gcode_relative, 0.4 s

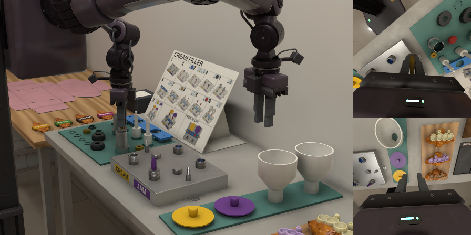R 475 -361 1145, 0 0 -100, 1 -100 0, 28. L 341 177 996, 0 0 -100, 61 79 0, 13. Base. Camera -366 -1400 1613, 47 82 -33, 87 -50 -1

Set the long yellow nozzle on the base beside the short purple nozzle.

T1 G91 G1 X0.0 Y-0.9 Z-0.3
T2 G91 G1 X-7.5 Y-82.8 Z-13.1 A0.0 B0.0 C0.0 S0.0
